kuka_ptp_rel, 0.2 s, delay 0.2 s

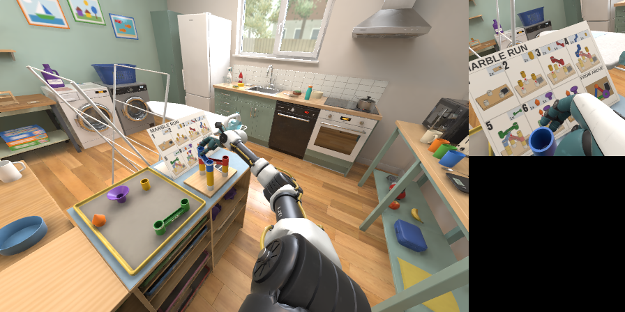R joints 27 62 74 76 -48 41, 576 -591 980, 53 55 -64, 73 -69 1, 47, tips 15 16 124, 24 78 126, 6 78 125, -10 41 64, -22 39 57. Torso joints 301. Base. Head -57 31. Camera 75 -82 1419, 42 -72 -56, -84 -54 6

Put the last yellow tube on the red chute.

PTP_REL {A1 5.46, A2 -2.41, A3 2.87, A4 -6.85, A5 -3.57, A6 1.01}
GRIP(47.2)
